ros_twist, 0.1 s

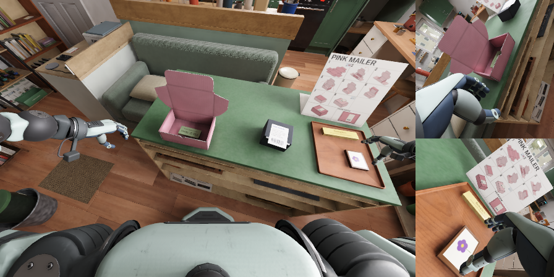R 382 -666 932, 1 0 -100, 98 -20 1, 81, tips 13 -10 103, 18 89 104, 3 90 106, -11 90 103. L 384 321 1015, 1 0 -100, -77 64 -1, 36, tips 13 -15 104, 17 -64 105, 3 -64 105, -11 -64 102. Base. Head 0 57. Camera 121 1 1441, 54 0 -84, 0 -100 0

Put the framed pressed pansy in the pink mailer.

right_twist: {linear: {x: 0.001, y: -0.003, z: -0.004}, angular: {x: 0.00, y: 0.00, z: 0.00}}
right_gripper: {position: 0.081}
right_thumb: {thumb_x: 0.000, thumb_y: 0.000, thumb_z: 0.000}
right_index: {index_x: 0.000, index_y: 0.000, index_z: 0.000}
right_middle: {middle_x: 0.000, middle_y: 0.000, middle_z: 0.000}
right_ring: {ring_x: 0.000, ring_y: 0.000, ring_z: 0.000}
left_twist: {linear: {x: 0.003, y: -0.005, z: 0.001}, angular: {x: 0.00, y: 0.00, z: 0.00}}
left_gripper: {position: 0.036}
left_thumb: {thumb_x: 0.000, thumb_y: 0.000, thumb_z: 0.000}
left_index: {index_x: 0.000, index_y: 0.000, index_z: 0.000}
left_middle: {middle_x: 0.000, middle_y: 0.000, middle_z: 0.000}
left_ring: {ring_x: 0.000, ring_y: 0.000, ring_z: 0.000}
cmd_vel: {linear: {x: 0.000, y: 0.000}, angular: {z: 0.00}}
head: {pan: 0.00, tilt: 0.00}
